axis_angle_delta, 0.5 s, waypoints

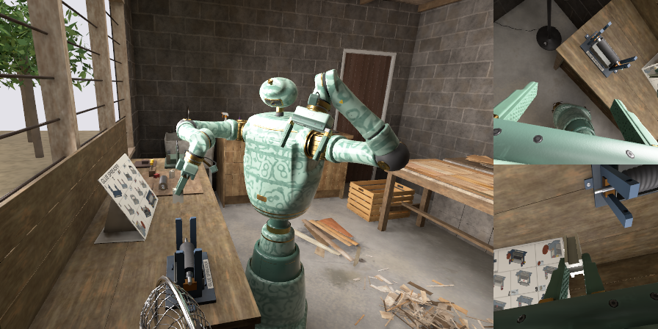R 550 -67 236, 36 -23 -90, 53 85 0, 20. L 378 329 442, 40 -13 -91, 5 -99 16, 110. Base. Camera 1065 778 616, -69 -67 -27, -70 71 4

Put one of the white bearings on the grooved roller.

right position: 2.7 8.6 0.1; rotation: -0.06 -0.42 0.90 1.1; gripper: 0.0
left position: 0.0 0.0 0.0; rotation: -0.90 -0.20 -0.38 0.1
base: 0.0 0.0 0.0
